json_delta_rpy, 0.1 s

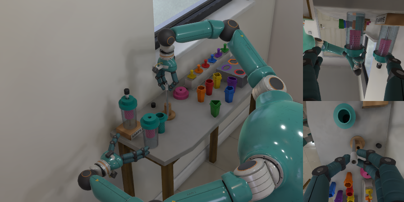R 515 -235 978, -1 1 -100, 93 -37 -1, 8, tips 0 -13 146, 12 14 146, -12 10 147. L 576 66 899, -35 -94 1, 94 -35 0, 126, tips 0 76 145, 12 -74 147, -12 -74 147. Base. Camera 73 1164 1972, 28 -76 -59, -95 -32 -5

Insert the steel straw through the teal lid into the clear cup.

{"right": {"grip": 0.00, "middle": {"middle_x": 0.0, "middle_y": -1.1, "middle_z": -0.5}}}
